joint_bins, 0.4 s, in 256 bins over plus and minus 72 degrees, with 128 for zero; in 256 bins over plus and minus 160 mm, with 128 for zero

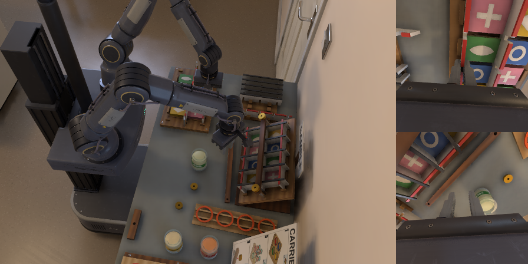R joints -26 38 -22 84 -7 63 52, 522 -150 131, 0 0 -100, -64 -76 0, 26. L joints -4 33 8 109 -34 47 -57, 432 149 51, 0 0 -100, -100 6 0, 5. Torso joints 467. Base. Camera 482 -830 1245, -5 55 -83, 99 11 1

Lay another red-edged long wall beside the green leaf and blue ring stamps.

128 128 128 128 128 128 128 61 128 128 128 128 128 128 128 38 128 128 128 128
